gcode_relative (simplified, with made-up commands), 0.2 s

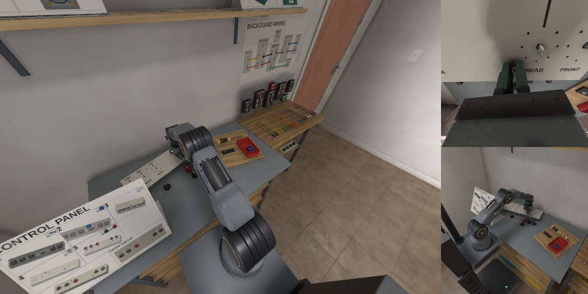R 647 1 72, 1 0 -100, 43 -90 0, 10. Base. Camera 8 123 750, 59 -39 -71, -54 -84 0

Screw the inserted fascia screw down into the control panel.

G91 G1 X0.0 Y-0.1 Z0.0 A0.5 B0.1 C-25.6 S0.5
